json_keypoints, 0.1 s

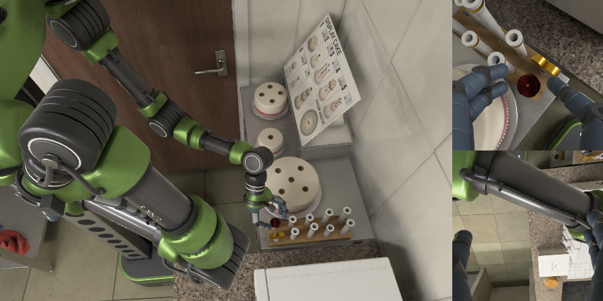R 229 -347 687, 0 0 -100, 100 0 0, 126, tips 0 -75 146, 12 74 147, -12 74 147. L 570 -212 133, 44 -36 -82, -81 -56 -19, 44, tips 0 31 145, 12 -30 146, -12 -30 146. Base. Camera 462 -544 1164, -3 51 -86, 99 -7 -8
{"right": {"points": [229.7, -346.9, 807.2, 156.2, -346.9, 687.4, 302.3, -346.9, 686.9], "thumb": [0.0, -74.9, 145.6], "index": [11.5, 73.6, 146.7], "middle": [-11.5, 73.6, 146.7]}, "left": {"points": [516.8, -168.7, 231.6, 544.2, -229.9, 127.1, 596.0, -194.2, 139.4], "thumb": [0.0, 31.1, 145.5], "index": [11.5, -30.0, 146.4], "middle": [-11.5, -30.0, 146.4]}, "base": [0.0, 0.0, 0.000]}

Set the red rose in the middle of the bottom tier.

{"right": {"points": [229.5, -346.8, 807.2, 156.1, -346.8, 687.4, 302.2, -346.8, 687.0]}, "left": {"points": [517.0, -168.6, 224.6, 544.5, -229.9, 120.0, 596.5, -194.0, 132.5], "thumb": [0.0, 32.2, 145.3], "index": [11.5, -29.5, 146.9], "middle": [-11.5, -29.5, 146.9]}, "base": [0.1, 0.1, 0.000]}
